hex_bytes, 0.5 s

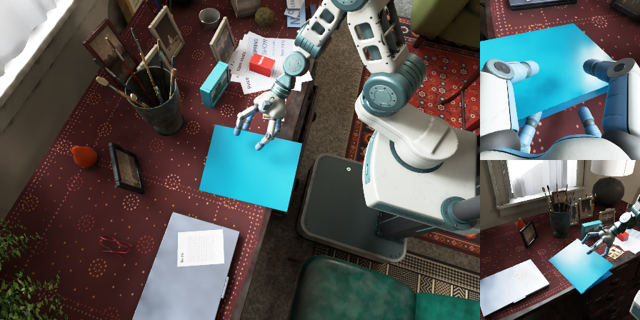R 35 839 422, -48 68 -55, -34 44 83, 97, tips 0 -56 158, 60 0 158, 0 60 158, -60 0 158. Camera 913, -1 93 37, 100 1 0

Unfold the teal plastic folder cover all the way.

81E7DE86E80080080094B80088280277A80080180077B801886800801
